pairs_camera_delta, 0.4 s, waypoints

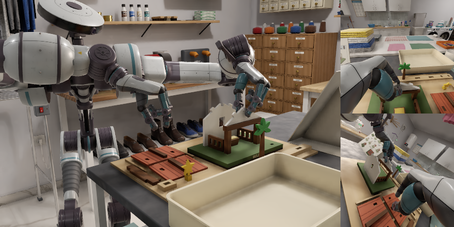R -32 29 985, 28 95 16, 91 -21 -37, 6, tips 21 39 154, 23 77 155, 9 54 93. L 233 -10 1026, -32 94 -14, -74 -15 66, 2, tips 22 -43 153, 25 -74 155, 9 -56 79. Camera 396, -3 -97 -24

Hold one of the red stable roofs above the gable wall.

R: position x=+0 y=+0 z=+0 grip=+1 thumb thumb_x=+0 thumb_y=+0 thumb_z=+0 index index_x=+0 index_y=+0 index_z=+0 middle middle_x=+0 middle_y=+0 middle_z=-1 | L: position x=+15 y=-51 z=+6 grip=+9 thumb thumb_x=+0 thumb_y=+7 thumb_z=+0 index index_x=-1 index_y=-7 index_z=+0 middle middle_x=+0 middle_y=+1 middle_z=+11
